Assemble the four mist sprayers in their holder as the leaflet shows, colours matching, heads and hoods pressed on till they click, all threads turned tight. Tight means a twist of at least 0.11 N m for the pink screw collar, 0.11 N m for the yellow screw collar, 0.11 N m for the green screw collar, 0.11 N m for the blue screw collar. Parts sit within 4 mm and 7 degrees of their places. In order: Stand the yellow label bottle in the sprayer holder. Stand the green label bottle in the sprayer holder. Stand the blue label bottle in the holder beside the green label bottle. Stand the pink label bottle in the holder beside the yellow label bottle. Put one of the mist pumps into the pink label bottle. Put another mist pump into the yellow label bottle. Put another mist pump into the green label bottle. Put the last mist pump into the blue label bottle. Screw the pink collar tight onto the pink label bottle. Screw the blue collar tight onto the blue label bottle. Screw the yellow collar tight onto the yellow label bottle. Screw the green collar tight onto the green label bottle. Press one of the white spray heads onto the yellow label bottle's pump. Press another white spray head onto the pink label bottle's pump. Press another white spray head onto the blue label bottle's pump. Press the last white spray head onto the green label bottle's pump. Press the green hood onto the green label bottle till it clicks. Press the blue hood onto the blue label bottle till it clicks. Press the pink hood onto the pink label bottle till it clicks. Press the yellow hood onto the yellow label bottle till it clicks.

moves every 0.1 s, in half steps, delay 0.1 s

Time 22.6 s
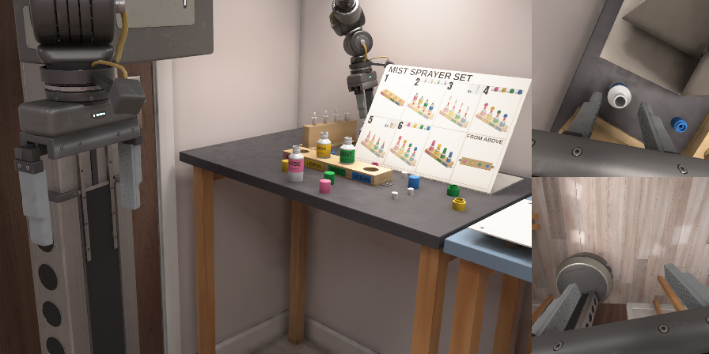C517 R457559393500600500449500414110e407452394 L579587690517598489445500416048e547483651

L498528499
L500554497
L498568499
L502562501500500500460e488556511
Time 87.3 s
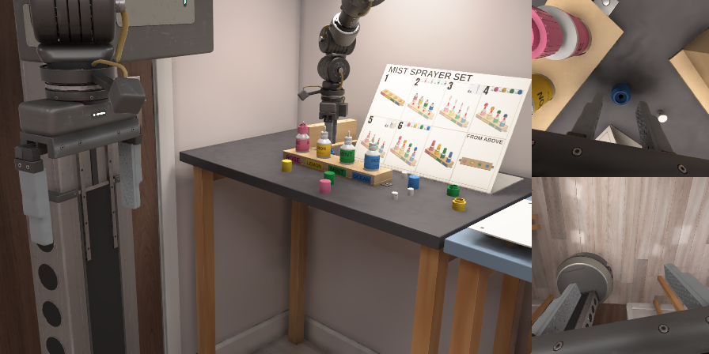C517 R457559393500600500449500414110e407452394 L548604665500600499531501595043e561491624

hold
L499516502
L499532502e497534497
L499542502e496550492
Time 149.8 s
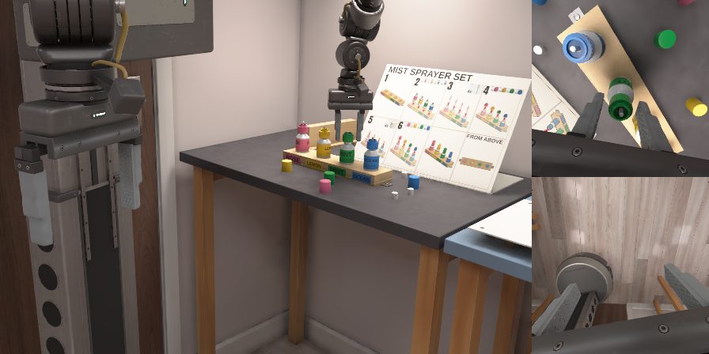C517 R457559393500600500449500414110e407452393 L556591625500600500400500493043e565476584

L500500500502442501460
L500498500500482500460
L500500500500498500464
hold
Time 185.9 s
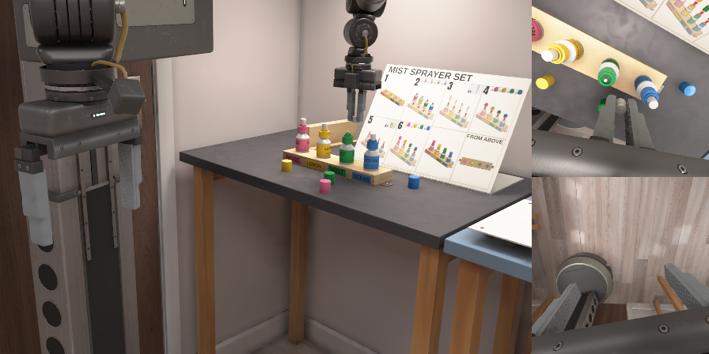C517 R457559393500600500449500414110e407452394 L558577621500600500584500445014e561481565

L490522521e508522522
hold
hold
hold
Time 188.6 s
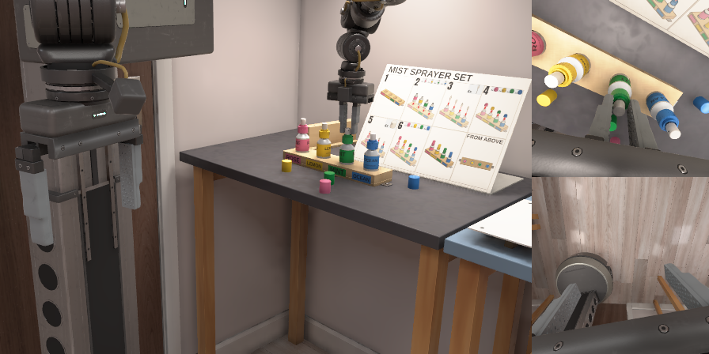C517 R457559393500600500449500414110e407452394 L556586626500600500584500445027e563490572

hold
hold
L500486500
L500464500
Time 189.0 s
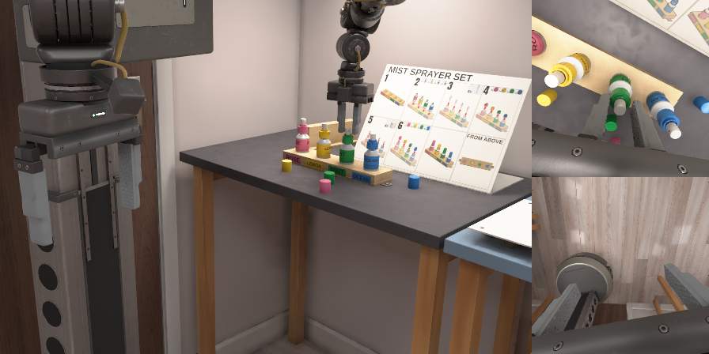C517 R457559393500600500449500414110e407452394 L556586626500600500584500445029e563490572

L493454489
L480464470
L465500445500500500513
L454542422
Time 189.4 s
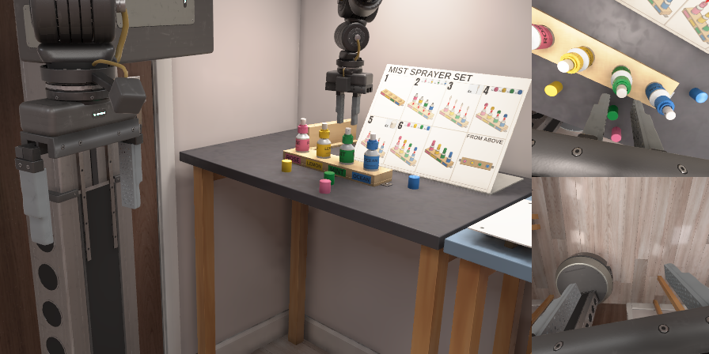C517 R457559393500600500449500414110e407452394 L553579622500600500584500445029e563485569

L448580412
L450602416e459588421
L462600437
L477582462
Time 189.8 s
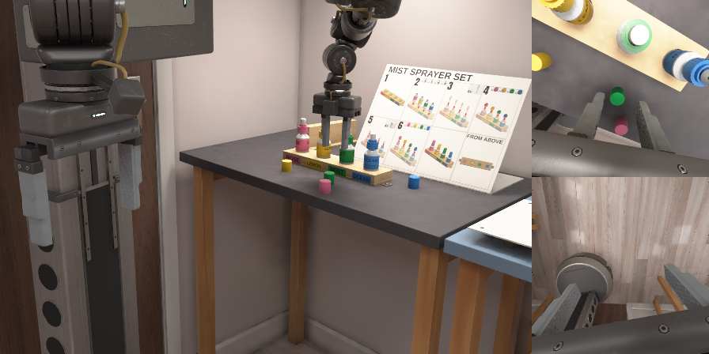C517 R457559393500600500449500414110e407452394 L544594606500600500584500445042e557496555

L489552485
L495526496
hold
hold
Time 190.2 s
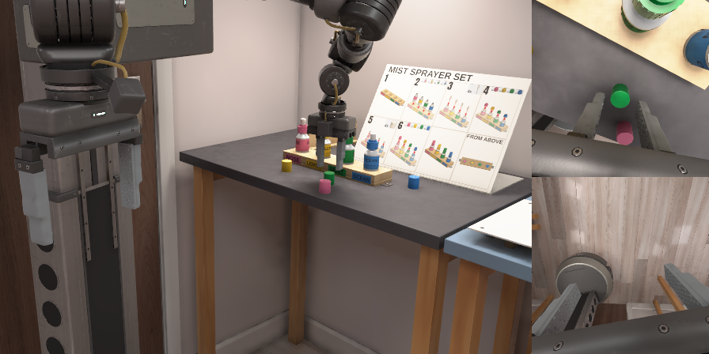C517 R457559393500600500449500414110e407452394 L542603603500600500584500445042e552506550

hold
L500516500
L500534500
L499546502
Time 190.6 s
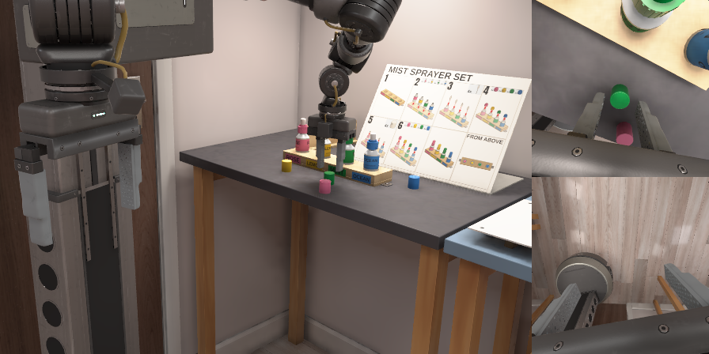C517 R456559393500600500449500414110e407452394 L542605603500600500584500445042e552507550

L500540500500500500460
L500526500
hold
hold
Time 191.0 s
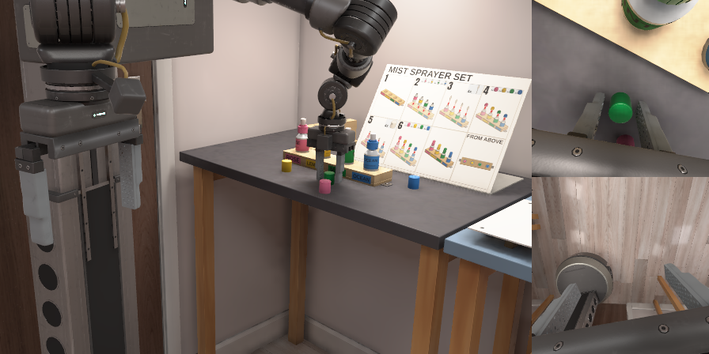C517 R457559393500600500449500414110e407452394 L542612603500600500584500445042e550513549

hold
hold
hold
hold
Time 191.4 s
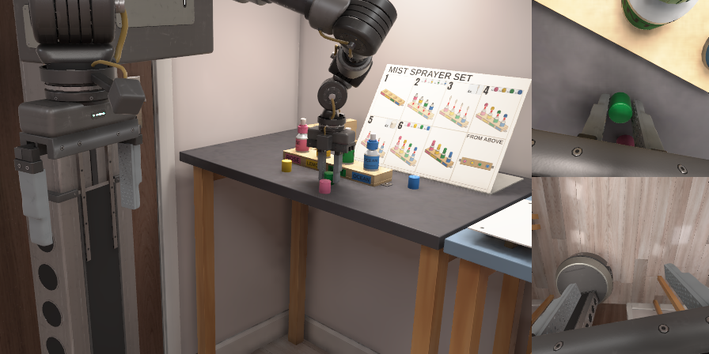C517 R457559393500600500449500414110e407452394 L542612603500600500584500445027e550513549

L500496500
L500474500
L503446505
L510410519e533422523
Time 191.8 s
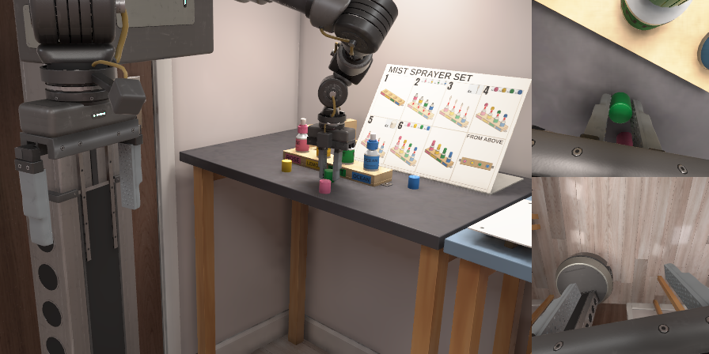C517 R457559393500600500449500414110e407452394 L542609603500600500584500445026e550512549

L520382535e545392543
L535372558499500502500
L545380577
L548406585
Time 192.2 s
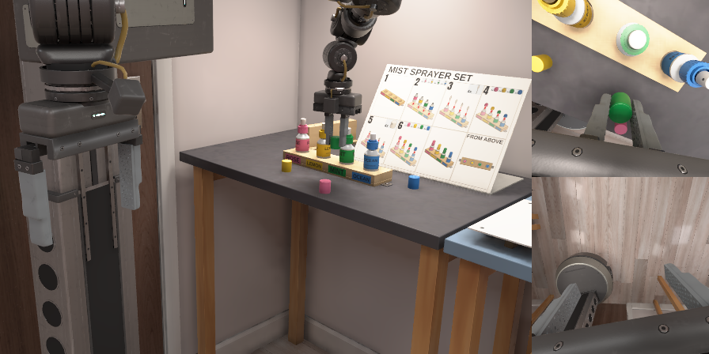C517 R457559393500600500449500414110e407452394 L547587611500600500584500445026e557494556

L547434581e527412583
L536476559e517450569
L524508536
L508520515
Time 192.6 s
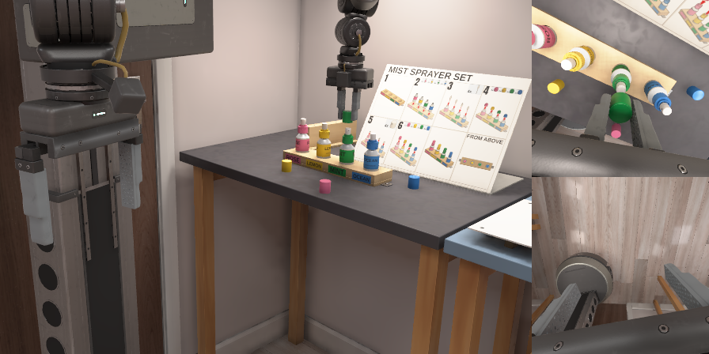C517 R457559393500600500449500414110e407452394 L555577624500600500584500445026e563478571

hold
L500500500
hold
hold
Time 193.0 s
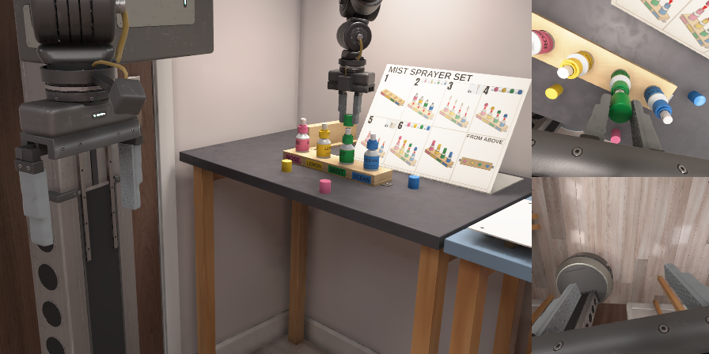C517 R457559393500600500449500414110e407452394 L555579625500600500584500445026e564480573

hold
L502518501
L502532501
L500538500
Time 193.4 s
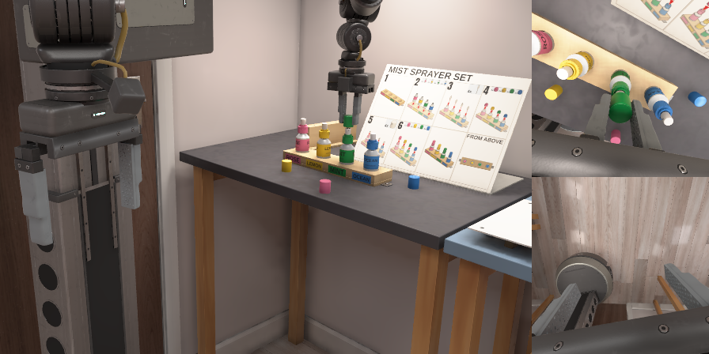C517 R457559393500600500449500414110e407452394 L555581625500600500584500445026e564481573

L500532500
L500520500
hold
hold
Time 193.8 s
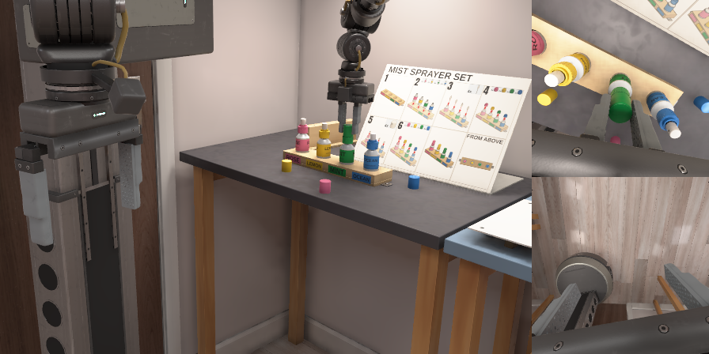C517 R457559393500600500449500414110e407452394 L556586625500600500584500445026e564486573

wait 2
L500510503
L499516502
L500516500
hold
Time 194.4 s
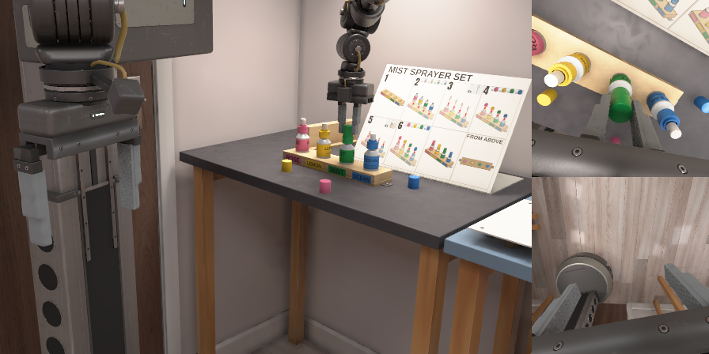C517 R456559393500600500449500414110e407452394 L555586625500600500584500445026e564487574

hold
hold
L502508501
L502502501500500500516
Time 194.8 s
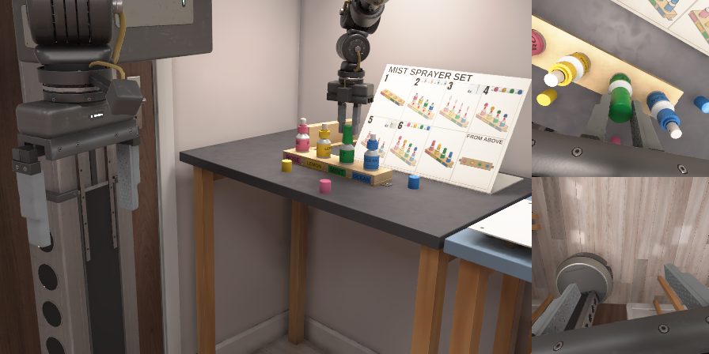C517 R456559393500600500449500414110e407452394 L555586625500600500584500445026e564487573

L502500501
hold
hold
hold
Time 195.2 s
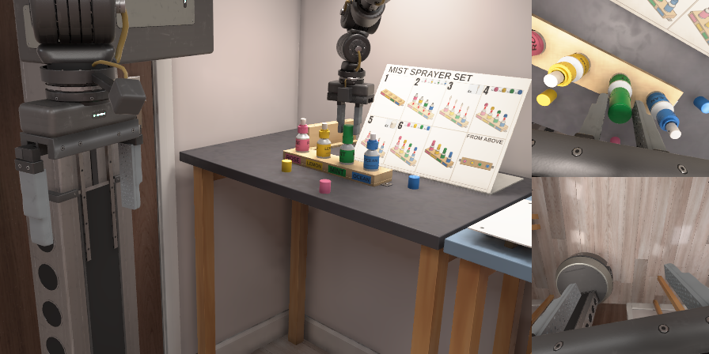C517 R457559393500600500449500414110e407452394 L556586625500600500584500445040e564487573

hold
L499496502
L499478502
L500458500
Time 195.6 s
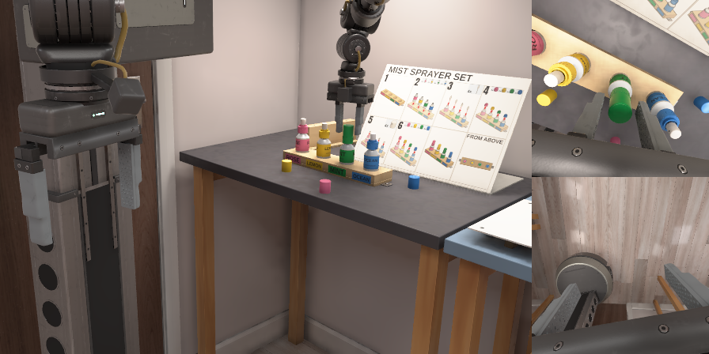C517 R457559393500600500449500414110e407452394 L556586625500600500584500445042e564487573

L501444498
L505446494
L525460479
L551480462e487472466
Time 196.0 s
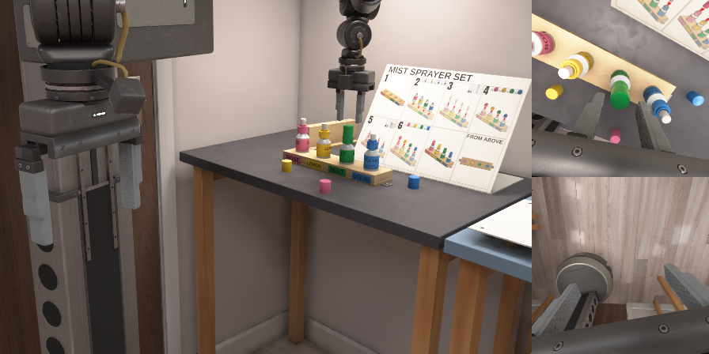C517 R457559393500600500449500414110e407452394 L556577625500600500584500445042e563479572

L580500442e483484452
L597514428
L605524421
L605534421500500500500
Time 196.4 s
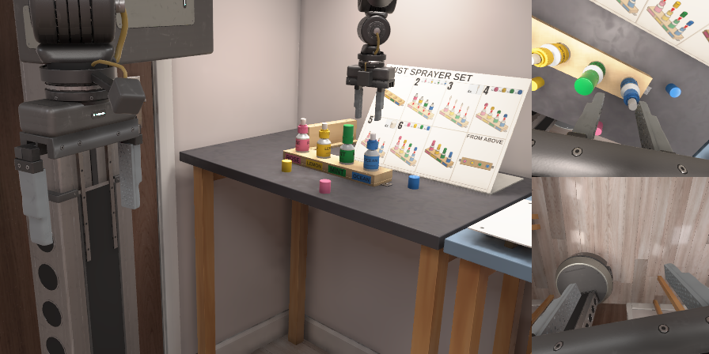C517 R457559393500600500449500414110e407452394 L569575616500600500584500445042e561476563

L597554428
L585576436
L564596452e507566511
L544602469e508568522
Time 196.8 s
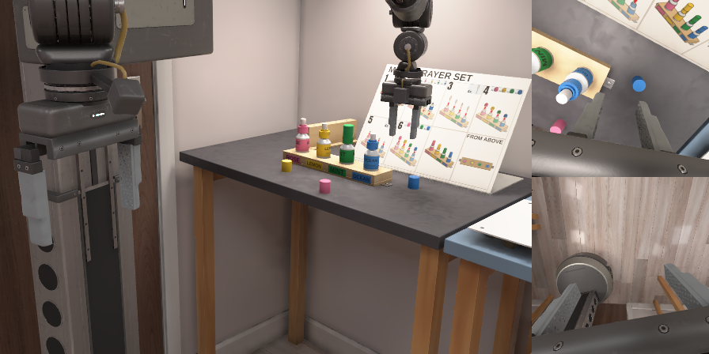C517 R456559393500600500449500414110e407452394 L588585601499600501584501445042e559483559

L523588485e503562518
L510566495
L502534501
hold
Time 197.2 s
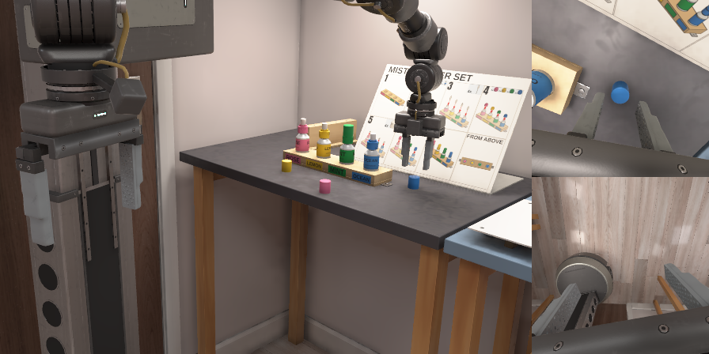C517 R457559393500600500449500414110e407452394 L594602597499600500584501445042e560495562

hold
hold
hold
L500518500
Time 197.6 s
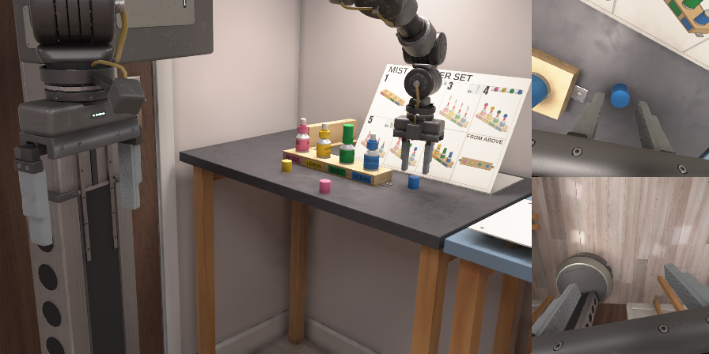C517 R457559393500600500449500414110e407452394 L594603597500600500584500445042e560496562

L498536499
L498546499
L499540502500500500460
L500526500500500500460
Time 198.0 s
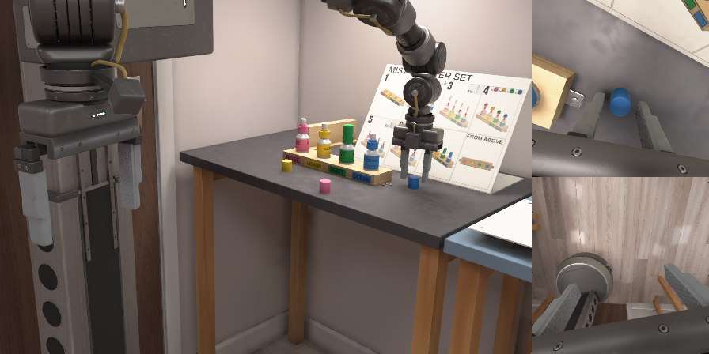C517 R457559393500600500449500414110e407452394 L594609597500600500584500445042e560500563

L499512502500500500460
hold
L500500500500500500473
L500500500
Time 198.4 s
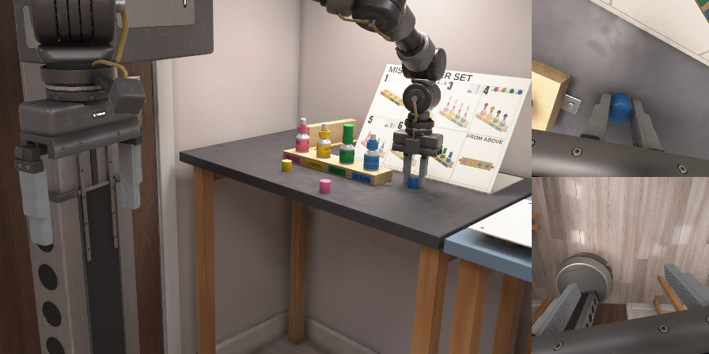C517 R457559393500600500449500414110e407452394 L594612597500600500584500445026e560503564

L500496500
L499480502
L497458500
L488428505e501442480
L477404512e501424477
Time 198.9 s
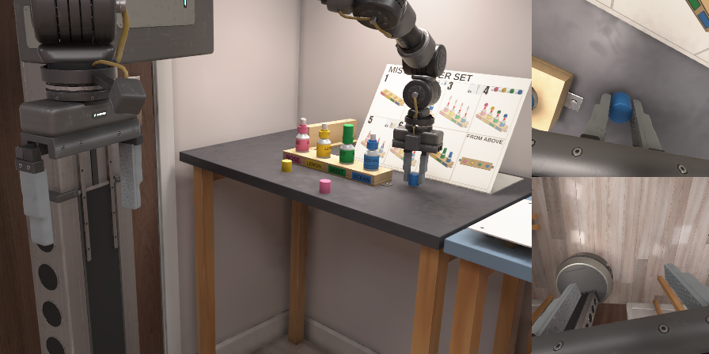C517 R457559393500600500449500414110e407452394 L594609597500600500584500445026e560500563

L459392523e500412479
Re500498500 L442394532e494420479
L427402540
L423414545
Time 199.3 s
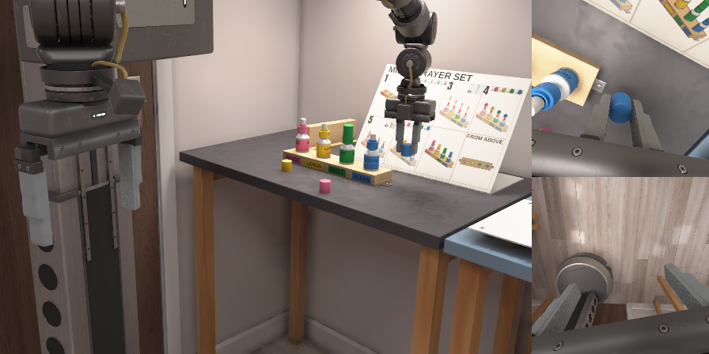C517 R457559393500600500449500414110e407452394 L587589601500600500584500445026e559485558

L424438543
L434462538
L451496527499500502500
L473518517
